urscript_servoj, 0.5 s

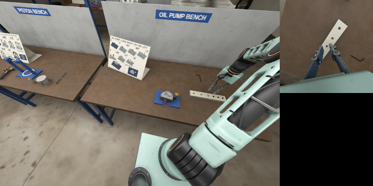R joints 37 43 10 81 -8 56 16, 525 -295 113, 0 0 -100, 67 74 0, 26. Torso joints 396. Base. Camera -10 151 672, 56 13 -82, 22 -98 0
servoj([0.6469, 0.7533, 0.1687, 1.4201, -0.1377, 0.9858, 0.2873])
rq_move(207)
set_torso([0.396])
set_base([0.000, 0.000, 0.0000])

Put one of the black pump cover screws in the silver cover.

servoj([0.6495, 0.9288, 0.0764, 1.2355, -0.0799, 0.9735, 0.4915])
set_base([0.000, 0.000, -0.0001])
